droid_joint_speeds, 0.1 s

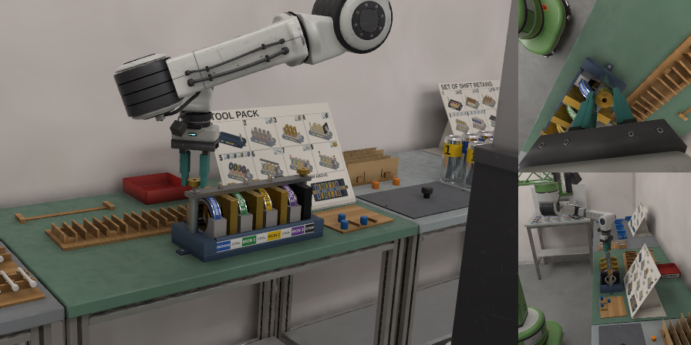R joints -77 72 101 115 -69 -88 5, 679 103 166, 0 0 -100, 70 71 0, 31. Torso joints 586. Base. Camera -594 866 584, 78 -57 -26, -58 -81 5

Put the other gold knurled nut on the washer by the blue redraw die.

[-0.01, -0.03, 0.04, -0.01, 0.04, 0.02, 0.00, 1.00, 0.000, 0.000, 0.000, 0.00]
